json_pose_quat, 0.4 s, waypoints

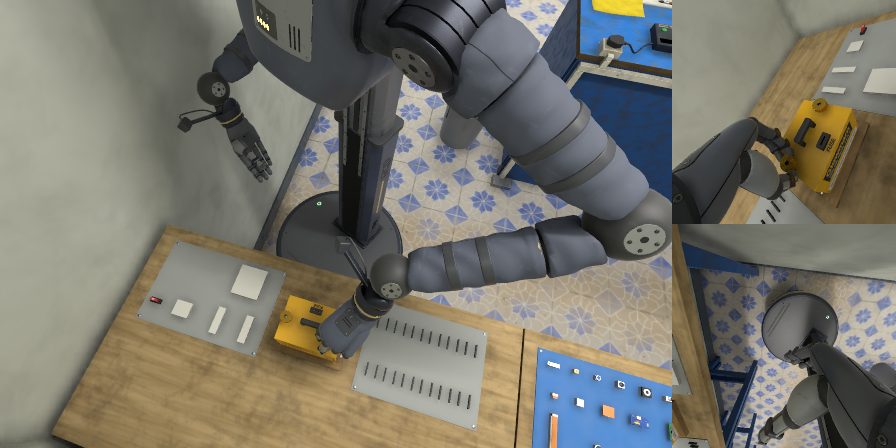R 175 -112 71, 9 92 -37, -8 -36 -93, 96, tips 15 -12 123, 21 106 124, 4 106 125, -13 107 122, -28 104 102. L 341 309 104, 0 0 -100, -99 12 0, 20, tips 16 -28 124, 25 -62 126, 6 -63 126, -9 -40 57, -22 -40 52. Base. Camera 424 392 847, -31 -30 -90, -68 73 -1
{"right": {"position": [0.175, -0.112, 0.071], "rotation": [0.561, -0.825, 0.061, -0.014], "gripper": 0.096, "thumb": [0.015, -0.012, 0.123], "index": [0.021, 0.106, 0.124], "middle": [0.004, 0.106, 0.125], "ring": [-0.013, 0.107, 0.122], "little": [-0.028, 0.104, 0.102]}, "left": {"position": [0.341, 0.309, 0.104], "rotation": [0.001, 0.664, -0.748, 0.000], "gripper": 0.020, "thumb": [0.016, -0.028, 0.124], "index": [0.025, -0.062, 0.126], "middle": [0.006, -0.063, 0.126], "ring": [-0.009, -0.040, 0.057], "little": [-0.022, -0.040, 0.052]}, "base": [0.000, 0.000, 0.000]}

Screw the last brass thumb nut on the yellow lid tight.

{"left": {"position": [0.341, 0.310, 0.105], "rotation": [-0.001, 0.928, -0.372, 0.003], "gripper": 0.030, "thumb": [0.015, -0.025, 0.124], "index": [0.024, -0.069, 0.125], "middle": [0.006, -0.069, 0.126], "ring": [-0.010, -0.039, 0.061], "little": [-0.022, -0.040, 0.055]}}
